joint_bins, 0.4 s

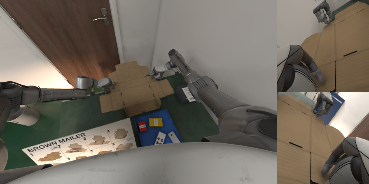R joints 42 25 -16 45 82 -77 -84, 690 -241 6, -1 20 -98, 17 97 20, 10, tips 17 32 122, 18 69 124, 7 47 80, -11 43 72. L joints 56 45 -103 77 11 11 59, 634 132 6, 5 -19 -98, -46 87 -19, 11, tips 17 -31 122, 18 -69 124, 7 -47 80, -11 -44 72. Torso joints 824. Base. Head -9 57. Camera 125 -10 729, 53 -8 -84, -15 -99 0

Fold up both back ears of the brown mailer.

126 127 128 134 127 129 133 25 128 128 128 128 128 128 128 128 128 128 128 128 129 126 128 127 128 127 129 24 128 128 128 128 128 128 128 128 128 128 128 128 128 128 128 128 128 128
